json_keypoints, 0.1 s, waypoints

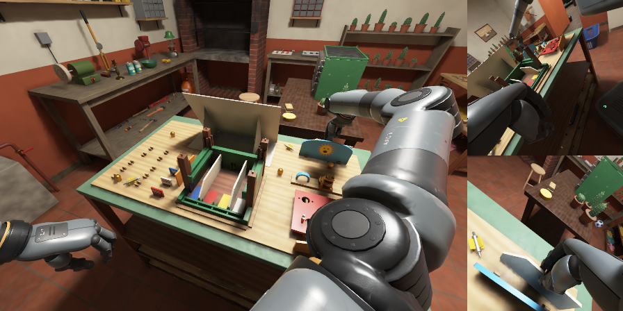R 356 -811 83, -14 25 -96, 49 -82 -29, 0, tips 17 39 123, 24 56 125, 6 55 125, -13 40 63. L 427 80 129, -1 -1 -100, 5 100 -1, 13, tips 16 -32 123, 25 -62 125, 6 -62 124, -13 -40 67. Base. Head -39 40. Camera 117 -55 553, 59 -49 -64, -64 -77 0
{"right": {"points": [372.3, -841.9, 197.8, 350.8, -803.1, 85.8, 360.6, -819.5, 80.0], "thumb": [16.6, 39.1, 123.2], "index": [24.3, 56.0, 124.6], "middle": [5.6, 54.8, 125.0], "ring": [-13.2, 40.4, 62.7]}, "left": {"points": [427.4, 80.7, 249.3, 427.4, 96.4, 129.2, 425.6, 63.3, 129.4], "thumb": [16.3, -31.9, 123.4], "index": [24.8, -61.7, 125.0], "middle": [5.6, -61.5, 124.2], "ring": [-13.1, -39.9, 66.8]}, "base": [0.0, 0.0, 0.000], "head": [-0.689, 0.691]}

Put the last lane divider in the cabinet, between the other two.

{"right": {"points": [367.2, -832.7, 231.3, 351.3, -802.5, 115.9, 361.3, -819.3, 111.8], "thumb": [20.7, 66.1, 110.8], "index": [23.3, 41.1, 117.9], "middle": [5.6, 41.4, 118.0], "ring": [-13.2, 40.4, 59.7]}, "left": {"points": [426.5, 82.1, 248.8, 426.8, 97.8, 128.7, 424.9, 64.3, 129.0], "thumb": [16.4, -31.7, 123.4], "index": [24.4, -62.6, 124.2], "middle": [5.6, -60.8, 124.4], "ring": [-13.2, -39.9, 66.9]}, "base": [-0.1, 0.0, 0.001], "head": [-0.681, 0.691]}
